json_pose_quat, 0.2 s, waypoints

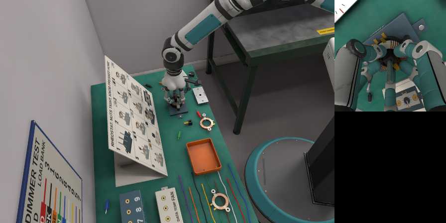R 701 0 58, 0 0 -100, 93 37 0, 30, tips 0 -23 146, 21 -7 147, 13 18 147, -13 19 147, -22 -7 147. Camera 555 717 884, 16 -60 -78, -98 -17 -7
{"arm": {"position": [0.701, 0.000, 0.058], "rotation": [0.001, 0.560, 0.828, 0.001], "gripper": 0.030, "thumb": [0.000, -0.023, 0.146], "index": [0.021, -0.007, 0.147], "middle": [0.013, 0.018, 0.147], "ring": [-0.013, 0.019, 0.147], "little": [-0.022, -0.007, 0.147]}}

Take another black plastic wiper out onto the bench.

{"arm": {"position": [0.701, 0.000, 0.057], "gripper": 0.021, "thumb": [0.000, -0.018, 0.146], "index": [0.016, -0.005, 0.147], "middle": [0.010, 0.014, 0.147], "ring": [-0.010, 0.015, 0.147], "little": [-0.017, -0.005, 0.147]}}
